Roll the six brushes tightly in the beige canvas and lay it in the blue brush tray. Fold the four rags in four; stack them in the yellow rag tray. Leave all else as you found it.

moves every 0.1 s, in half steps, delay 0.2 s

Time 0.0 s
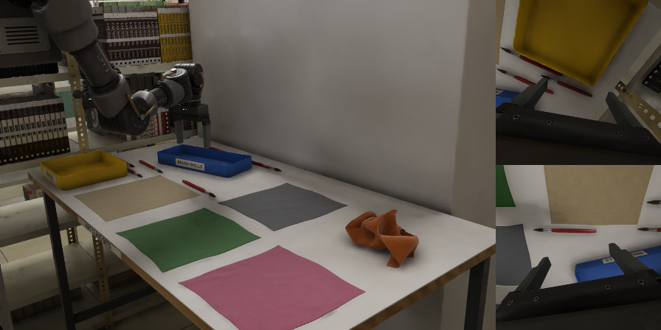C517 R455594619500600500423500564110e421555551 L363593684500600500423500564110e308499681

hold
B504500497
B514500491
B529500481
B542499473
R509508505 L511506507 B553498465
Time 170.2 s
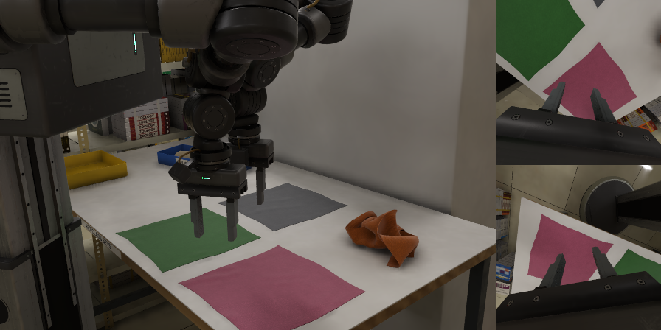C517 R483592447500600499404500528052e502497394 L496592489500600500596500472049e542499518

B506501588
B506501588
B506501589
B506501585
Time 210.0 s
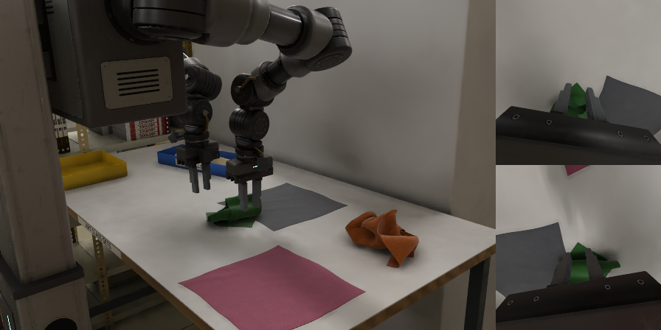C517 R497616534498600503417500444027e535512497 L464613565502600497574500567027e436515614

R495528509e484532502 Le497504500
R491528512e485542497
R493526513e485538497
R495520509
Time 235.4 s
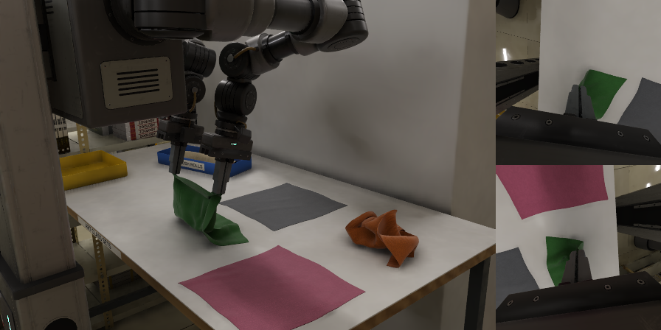C517 R480596508478596484423472443002e543504492 L449596550478596483577528557002e443503612

R528524516496500505500e505506494 L525524519496500508500e505504496
R540518525495498506500 L536518527496500508500
R546518530492500506500 L544518534495500506500
R547522532493500508500 L544522537493502508500
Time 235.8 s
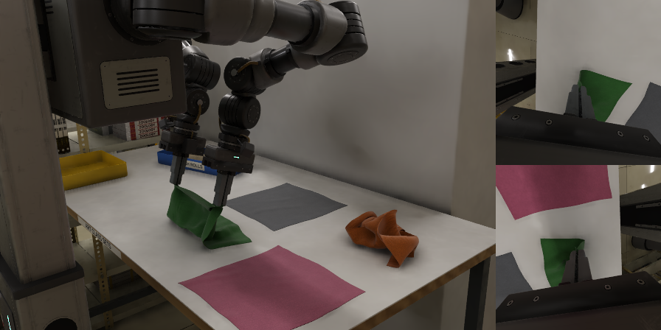C517 R482603510474595482424468444002e544508490 L451603551474595480576533556002e444507611

R545530531493500508500 L543530535495502509500
R543536530493498508500 L541536534496500508500
R540540525493498508500 L538540529496500508500
R536542523493500508500 L532542525495500509500
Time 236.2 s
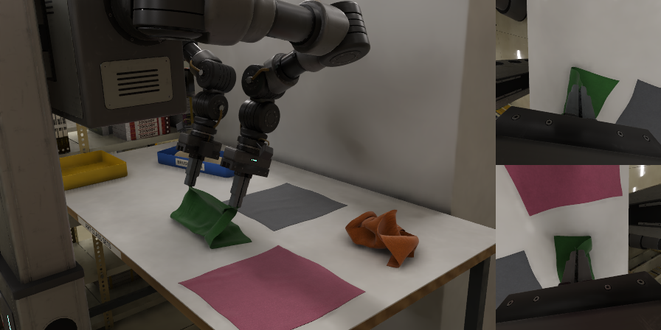C517 R491607516468592477426461445002e543511490 L460607558469592476574539554002e446509609

R529544518493500508500 L524544522495500509500
R523540513495500506500 L519540518496500508500
R513526507 L510528510
R507512502498500501500 L504512505
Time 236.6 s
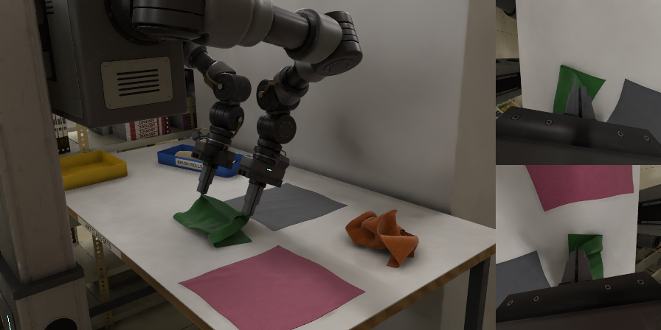C517 R496614520464589474428455447002e540514492 L465614562464589473572545553002e450513606

hold
hold
hold
hold
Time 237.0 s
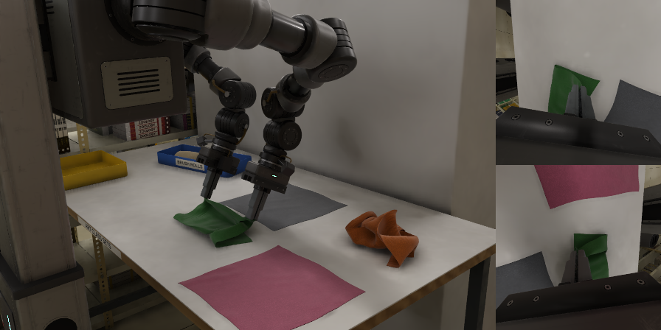C517 R498617522462588473429453448002e538517493 L467617563463588472571547552002e451515604

hold
hold
hold
hold
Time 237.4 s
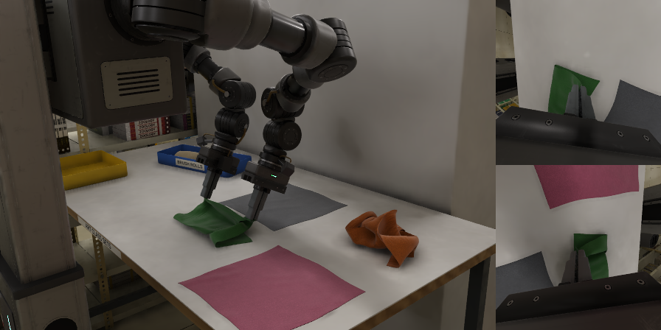C517 R498617521462588473429453448002e538517493 L467617563463589472571547553002e451515604

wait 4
R497494492499500496500 L497492500500502497500
R490484487501504492500 L495482496502504493500
R485474484503506488500 L492472493506508488500
R481468482505508486500 L491466492507510487500e488466517
R478464482508508484500 L490462490508510484500e486464518
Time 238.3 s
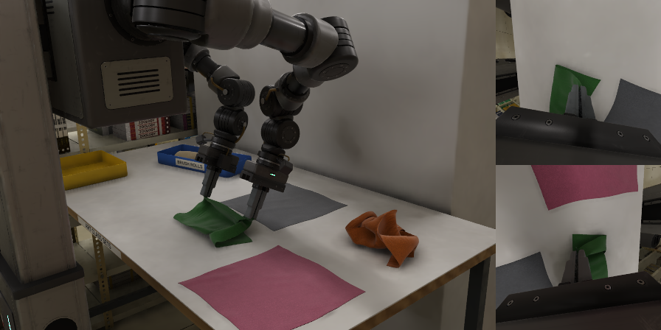C517 R497616521464589473427455448002e539516492 L467615563464589473573545552002e450514605

R478464482508508484500e515470493 L489462493509508483500
R477464483508506484500 L487464493511506481500
R476464486509506483500 L488462494512506483500
R475464487509506483500 L485462494511508484500
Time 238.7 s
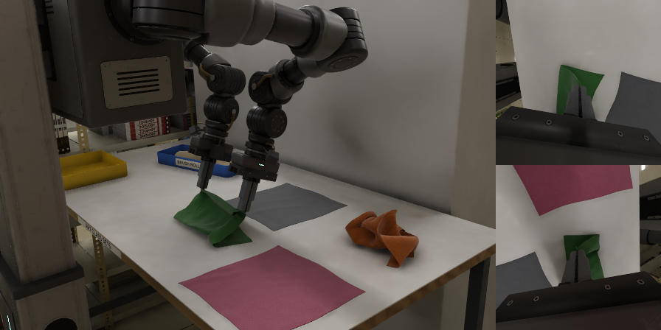C517 R493609517472594480420465451002e543511490 L465608561473594479580534549002e447507609

R477462487509506483500 L488460494511508484500
R477462487509506485500 L488460494511508484500
R479460486511508484500 L489460496511508484500
R480460488511506484500 L486460495511506484500
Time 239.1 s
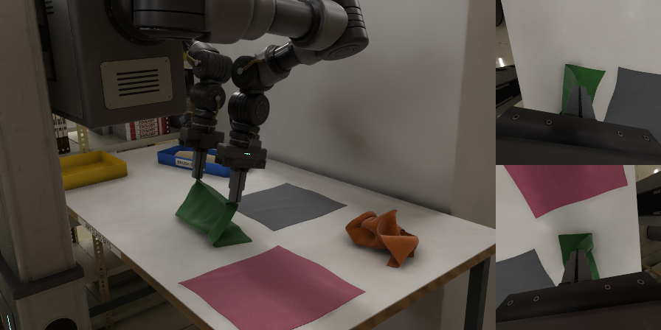C517 R488602515482598487415478452002e543506491 L462601560483598487586521547002e445502612

R484458489508504484500 L489460496510502487500
R487456493509500485500 L489460496510500487500
R491454495509500485500e486474518 L492460496510500490500e515460491
R494462495507500489500e477458523 L493466498508500491500
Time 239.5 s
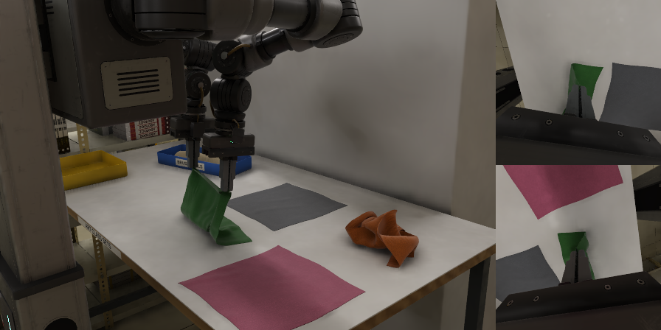C517 R484594513492600495411490455002e541500495 L460593559494600494589508545002e444496612

R496474495504500492500 L497474500
R499488496 L497488500503500498500
R499494498
hold
